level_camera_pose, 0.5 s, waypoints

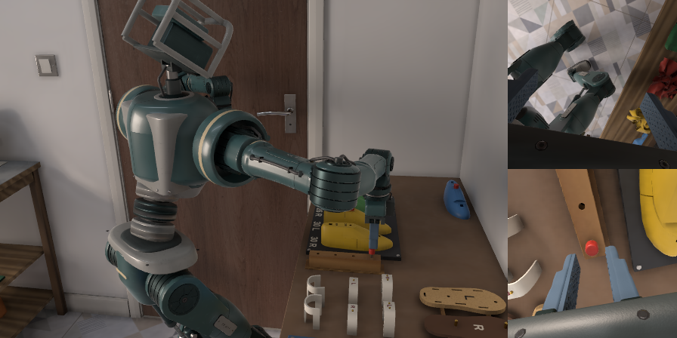R 274 630 1110, 0 100 0, 23 0 97, 29. L -116 514 1493, 1 100 0, 99 -1 -12, 110. Base. Camera 716, -1 36 93, 100 4 0
R568658527500600500523500597029 L471629623501600500599499488110 B500500500

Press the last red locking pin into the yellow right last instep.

R568663527500600500523500597029 L471629623501600499599499488110
